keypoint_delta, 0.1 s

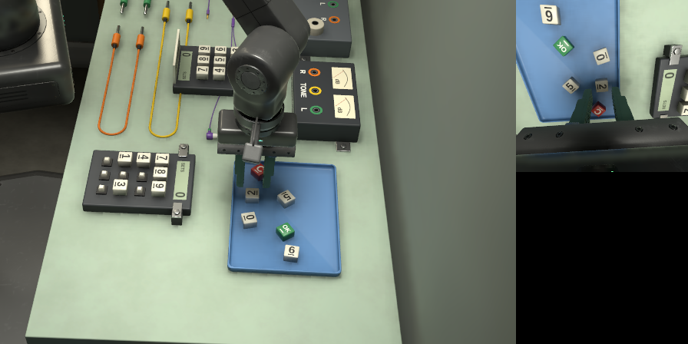R 39 903 805, -1 100 0, -100 -1 1, 29. Camera 954, 4 74 67, 100 -5 0

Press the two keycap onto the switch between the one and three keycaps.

R500503499
